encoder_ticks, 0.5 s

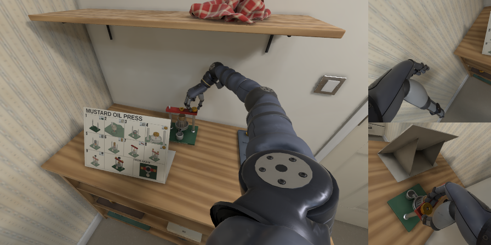R joints 68 67 -64 42 117 -83 -84, 521 -587 192, -1 0 -100, 59 81 0, 28, tips 14 24 124, 24 68 125, 7 67 125, -10 40 66, -22 39 59. L joints 88 51 -55 105 68 -98 45, 556 253 428, 0 0 -100, -100 0 0, 96, tips 15 12 123, 21 -106 124, 4 -106 125, -13 -107 122, -28 -104 102. Torso joints 799. Base. Head -47 41. Camera 107 -62 669, 51 -55 -66, -73 -68 0
2819,2815,1323,2528,3380,1106,1094,28,14,24,124,24,68,125,7,67,125,-10,40,66,-22,39,59,3054,2633,1417,3244,2826,932,2560,96,15,12,123,21,-106,124,4,-106,125,-13,-107,122,-28,-104,102,799,0,0,2048,1513,2515

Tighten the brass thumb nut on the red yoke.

2735,2943,1321,2776,3355,1368,1450,10,16,35,122,23,62,124,6,62,123,-10,40,63,-21,39,56,3054,2634,1417,3243,2826,933,2559,96,15,12,123,21,-106,124,4,-106,125,-13,-107,122,-28,-104,102,799,0,0,2048,1514,2514
